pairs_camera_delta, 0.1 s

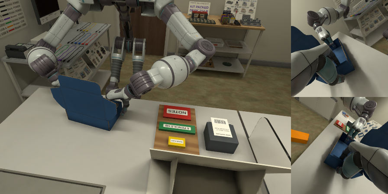R -364 39 990, -1 81 59, 96 18 -23, 0, tips 22 47 151, 28 73 151, 9 56 73. L -149 72 943, -13 78 61, 96 26 -13, 23, tips 21 -28 153, 22 -88 155, 9 -54 93. Base. Camera 681, 3 -79 -61

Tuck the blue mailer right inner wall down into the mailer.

R: position x=-2 y=+19 z=+14 rotation rx=+1.3 ry=-0.3 rz=+0.3 thumb thumb_x=+0 thumb_y=+3 thumb_z=-1 index index_x=+0 index_y=+2 index_z=+0 middle middle_x=+0 middle_y=+0 middle_z=+3 | L: position x=+0 y=+8 z=+5 rotation rx=+0.5 ry=+0.3 rz=-0.1 grip=+1 thumb thumb_x=+0 thumb_y=+0 thumb_z=+0 index index_x=+0 index_y=+0 index_z=+0 middle middle_x=+0 middle_y=-2 middle_z=+5 | base forward=+0 left=+0 turn_left=+0.0
